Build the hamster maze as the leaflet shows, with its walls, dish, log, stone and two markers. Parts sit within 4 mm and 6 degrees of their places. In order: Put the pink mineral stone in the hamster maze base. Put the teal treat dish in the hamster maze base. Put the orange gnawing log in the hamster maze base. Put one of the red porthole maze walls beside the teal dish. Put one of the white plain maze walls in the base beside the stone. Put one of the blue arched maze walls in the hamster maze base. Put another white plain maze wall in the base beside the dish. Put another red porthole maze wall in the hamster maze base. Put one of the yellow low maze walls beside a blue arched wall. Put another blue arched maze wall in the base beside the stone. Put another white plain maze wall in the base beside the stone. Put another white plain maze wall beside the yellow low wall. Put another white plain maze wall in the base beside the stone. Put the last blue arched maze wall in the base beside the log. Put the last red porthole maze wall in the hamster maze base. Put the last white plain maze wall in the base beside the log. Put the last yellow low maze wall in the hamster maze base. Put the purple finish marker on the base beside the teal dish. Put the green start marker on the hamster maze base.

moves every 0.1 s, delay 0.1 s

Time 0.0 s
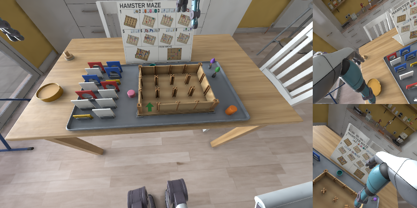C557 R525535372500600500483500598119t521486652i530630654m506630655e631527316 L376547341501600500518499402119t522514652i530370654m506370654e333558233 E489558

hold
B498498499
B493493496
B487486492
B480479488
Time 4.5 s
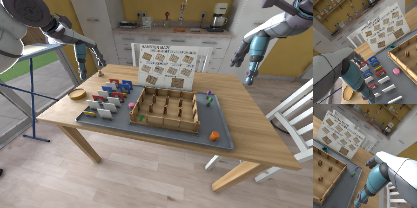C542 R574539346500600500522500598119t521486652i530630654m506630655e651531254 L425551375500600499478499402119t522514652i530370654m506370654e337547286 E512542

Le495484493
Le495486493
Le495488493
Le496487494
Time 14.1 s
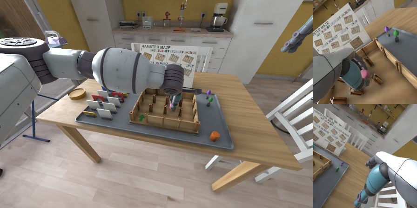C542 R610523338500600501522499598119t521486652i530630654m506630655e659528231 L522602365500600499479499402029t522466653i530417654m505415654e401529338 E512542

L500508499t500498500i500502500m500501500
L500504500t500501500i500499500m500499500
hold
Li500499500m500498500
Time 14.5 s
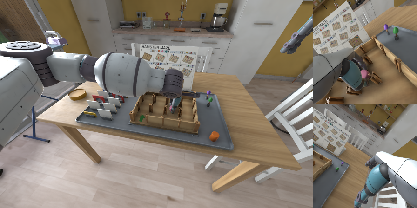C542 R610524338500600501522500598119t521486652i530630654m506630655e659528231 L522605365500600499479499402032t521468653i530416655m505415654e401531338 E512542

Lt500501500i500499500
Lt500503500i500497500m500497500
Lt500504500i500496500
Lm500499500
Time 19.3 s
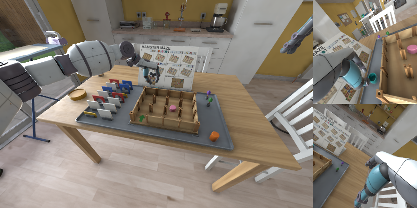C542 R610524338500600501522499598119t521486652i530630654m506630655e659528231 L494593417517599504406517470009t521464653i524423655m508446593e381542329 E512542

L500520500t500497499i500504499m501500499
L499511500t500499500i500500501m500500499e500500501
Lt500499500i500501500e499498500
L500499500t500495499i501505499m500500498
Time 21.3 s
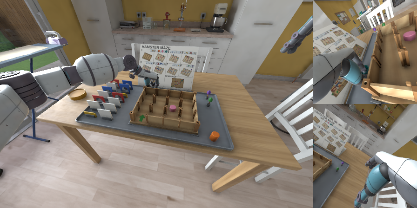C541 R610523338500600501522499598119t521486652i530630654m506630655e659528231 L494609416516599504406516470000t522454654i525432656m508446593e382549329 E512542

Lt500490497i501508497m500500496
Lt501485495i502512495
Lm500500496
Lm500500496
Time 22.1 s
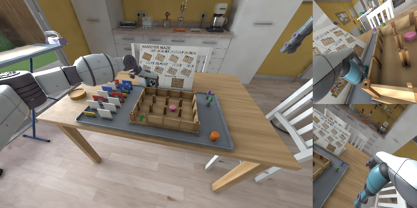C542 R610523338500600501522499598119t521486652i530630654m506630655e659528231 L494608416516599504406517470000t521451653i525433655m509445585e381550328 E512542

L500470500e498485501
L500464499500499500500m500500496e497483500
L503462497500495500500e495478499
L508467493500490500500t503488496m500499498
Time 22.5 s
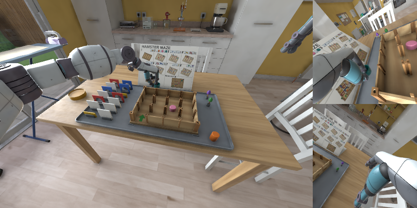C542 R610523338500600501522499598119t521486652i530630654m506630655e659528231 L494595416516599504407517469000t521451653i525433655m509445581e380544329 E512542

L517475486500486500500
L525481480500484500500
L530489476500483500500
L532494474500483500500e508477504
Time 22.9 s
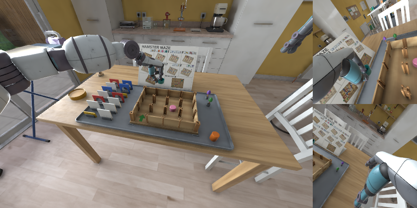C542 R610523338500600501522500598119t521486652i530630654m506630655e659528231 L502585410514599508415516449000t521451653i525433655m509444579e378534328 E512542

L533497473500482500500e512481506
L533498473500482500500e515489508
L533500474500482500500e521494511
L533501474500482500500e526497513
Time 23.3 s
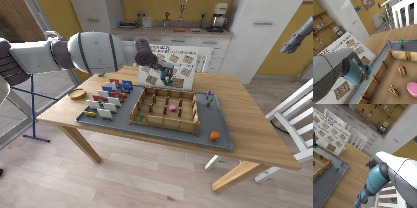C541 R610523338500600500522500598119t521486652i530630654m506630655e659528231 L515584398512599511431516429000t521451653i525433655m509444579e383526330 E512542

L534499474500482500500e529497514
L533500474500482500500
L533500474500482501500
L533501474500482501500
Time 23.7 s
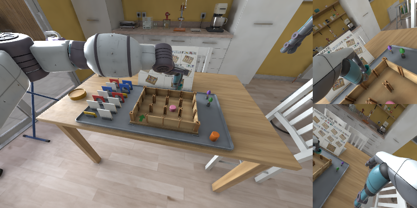C542 R610523338500600500522500598119t521486652i530630654m506630655e659528231 L529584387509599514453516413000t521451653i525433655m509444579e395525336 E512542

L531503476500483501500e545496514
L527504479500485501500
L520505485500489501500
L512507490500492501500
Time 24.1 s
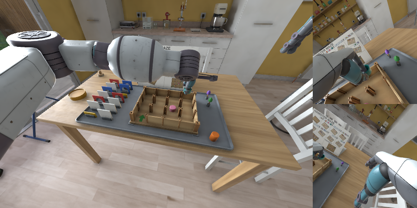C541 R610524338500600500522500598119t521486652i530630654m506630655e659528231 L541585378505599516474517405000t521451653i525433655m509444579e413525341 E512542

L505504495
hold
L500500500
Lt504488496m500500499
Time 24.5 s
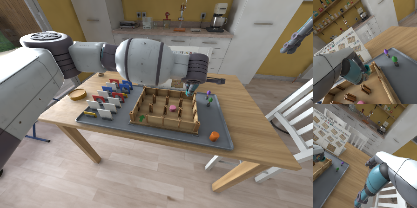C542 R610524338500600501522500598119t521486652i530630654m506630655e659528231 L543587376504599516479517404000t521451653i525433655m509444579e419526343 E512542

hold
hold
L499507500500500498500
L498515500501500496500
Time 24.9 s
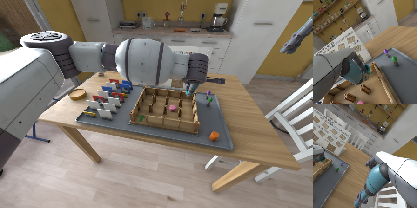C542 R610524338500600501522499598119t521486652i530630654m506630655e659528231 L543587376504599516479517404000t522451653i525433655m509444578e419526343 E512542

L497524501e495514500
L499528501e500514501
L500527500500500499500e500514500
L500522500e500512500
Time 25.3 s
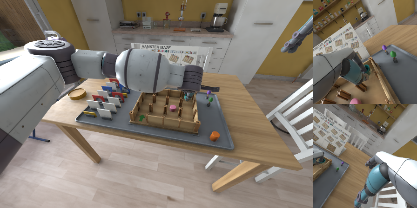C542 R610523338500600501522499598119t521486652i530630654m506630655e659528231 L543597376507598517479518404000t522451653i525433655m509444578e417531342 E512542

L499517500
L500513499t503491497i501509497
L501506500500500500500t501497499i500503499
L500504500t500501500i500499500
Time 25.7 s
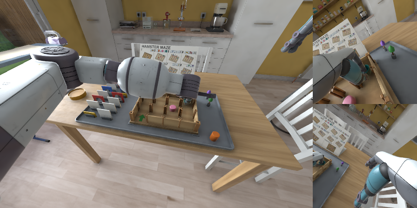C542 R610523338500600501522499598119t521486652i530630654m506630655e659528231 L543603376508598517480518404000t522451653i525433655m509444578e417536343 E512542

hold
Lt500501500i500499500
Li500499500
Lt501503500i500497500
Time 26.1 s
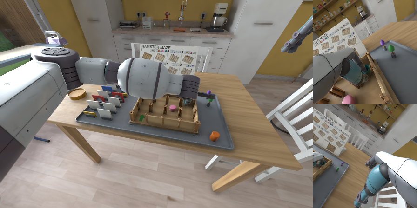C542 R610523338500600501522499598119t521486652i530630654m506630655e659528231 L543604376508598517480518404000t521453653i525431655m509444578e418536343 E512542

Lt500506500i499494500m500501503
Lt500505500m500501505
Lm500503507
L500499500m500500509
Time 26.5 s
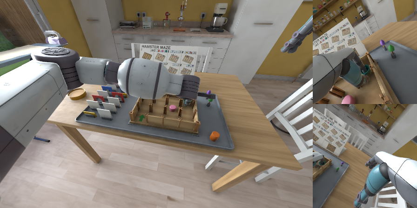C542 R610523338500600501522499598119t521486652i530630654m506630655e659528231 L543604376508598517480518404002t521458653i524426655m509446582e417536343 E512542

L500492500
L500482500m500499506
L500470500m500499504e497482499
L500464500e499477499
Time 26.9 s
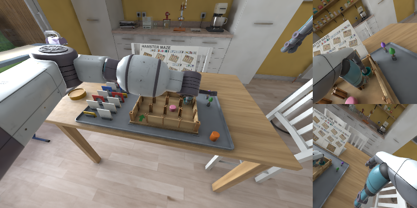C542 R610523338500600501522500598119t521486652i530630654m506630655e659528231 L543599376508598517480518404002t521458653i524425655m509446590e417535342 E512542

L500467500m500500502e499480499
L500478500e498487499
L500488501
hold
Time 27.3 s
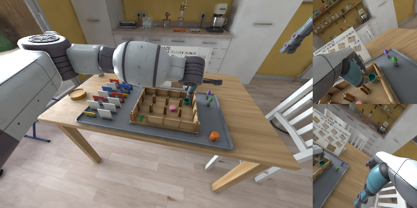C542 R610524338500600501522499598119t521486652i530630654m506630655e659529231 L543588376508598517480518404003t521458653i524425655m509446593e416528342 E512542

hold
hold
hold
Lt500506502i499492502m500500505
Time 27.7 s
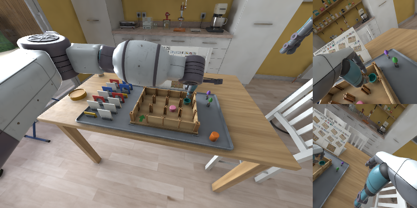C542 R610524338500600501522500598119t521486652i530630654m506630655e659528231 L543587376508598517480518404002t521458653i524425655m509446593e417527342 E512542

Lt499522503i500474503m499496525
Lt500540502i503459501m497469551
Lt501544498i506457497m497441553
Lt501536495i506469495m498430535
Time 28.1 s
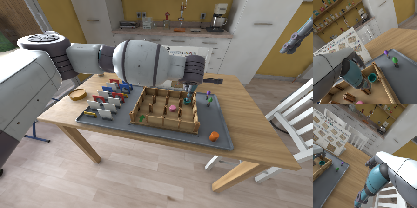C542 R610524338500600501522499598119t521486652i530630654m506630655e659528231 L543587376508598517480518404053t521486657i525393658m506433632e417527342 E512542

hold
Lm501476501
hold
Lm500497500
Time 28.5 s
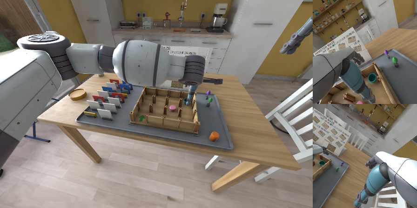C542 R610524338500600501522499598119t521486652i530630654m506630655e659528231 L543587376508598517480518404119t522513652i530371653m506371655e417527342 E512542

Lt500494501i500505501m500501500
L500497499500502500500t500490501i500509501m500505500
L501494497500505500500t500488501i500511501m500509500
L503492492500509501500t500488500i500511500m500511500
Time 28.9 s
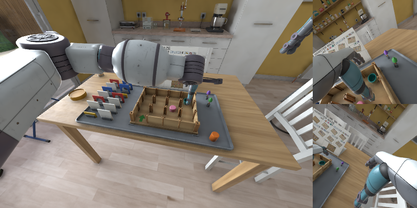C542 R610524338500600501522500598119t521486652i530630654m506630655e659528231 L543587376508598516478518404111t522506653i530378654m506373655e416527342 E512542

L505492485499512502500t500489500i500510500m500511500
L507493480499515502500t499489500i500510500m500511500
L508495478499517501500t499489500i500511500m500511500e492495498
L508497477499518502500t500488500i500511500m500511500e492494498
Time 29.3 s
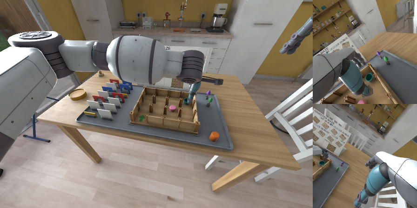C542 R610524338500600501522499598119t521486652i530630654m506630655e659528231 L545583369508599514459517410084t521493653i530391655m506387655e413525342 E512542

L508499476499518502500t500488500i500511500m500511500e493496498
L509497476499518501500t500489500i500511500m500511500e494497498
L508500476498519502500t500491500i500511500m500511500e495497498
L508500477498519502500t500492500i500505500m500511500e496498499
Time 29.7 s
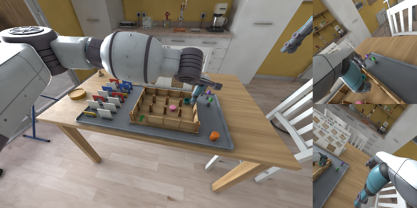C541 R610523338500600501522500598119t521486652i530630654m506630655e659528231 L549582359508599511436514424056t521479653i530405655m506401655e411523341 E512542

L509500477498518501500t500499500i500505500m500505500e498496499
L509502476498518502500t500499500m500505500e500498500
L509498476499518502500t500502500i500501500m500501500e502496500
L509501475499518502500t500497500i500502500m500502500e503499501
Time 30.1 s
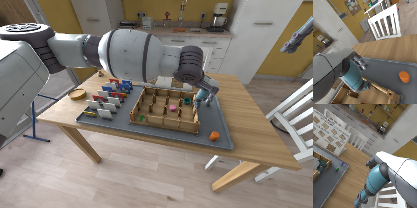C542 R610523338500600501522499598119t521486652i530630654m506630655e659528231 L552582348507599507418510444045t521475653i530411655m506409655e410521340 E512542

L509499476498518501500t500499500i500501500m500502500e504495500
L509500477498518501500m500501500
L509499477499518502500t501494499i500504499m500503499
L509502476498518502500t500501500i501500500m500501500
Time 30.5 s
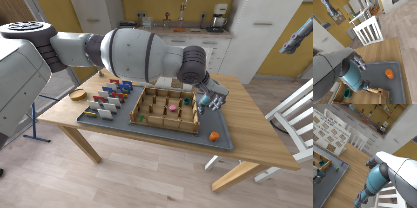C542 R610524339500600501522500598119t521486652i530630654m506630655e659528231 L556583338506600504406507468042t521474653i530412655m506411655e412520341 E512542

L509501477498518502500t500500501i500499500
L509503477499518502500t500502501m500499501
L509504477499518502500m500499500
L509507478498517502500e515507504
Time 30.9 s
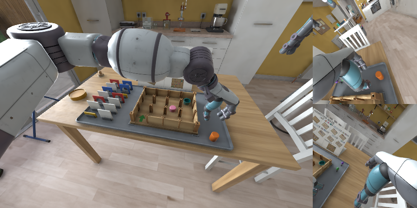C542 R610524338500600501522500598119t521486652i530630654m506630655e659528231 L559584328504600502400504495041t521473654i530412654m506411655e417520342 E512542

L508511479498517502500e515509504
L505518486499514502500e514512503
L503522493499511501500e508517503
L501523497499506501500e506515502
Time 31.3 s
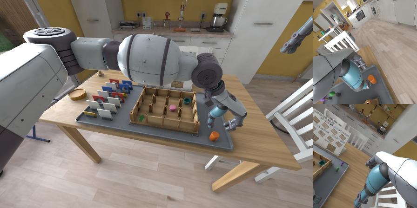C542 R610524338500600501522499598119t521486652i530630654m506630655e659528231 L562589320501600500402501517042t522473654i530411654m506411654e423524343 E512542

L500521499
L500511501
hold
L500500500
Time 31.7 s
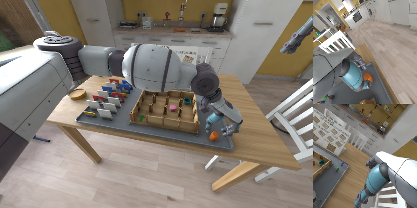C542 R610524338500600501522500598119t521486652i530630654m506630655e659528231 L562596320500600499402500521042t522473654i530411654m506411654e425529344 E512542

hold
hold
L502505501
L505511502500501501500
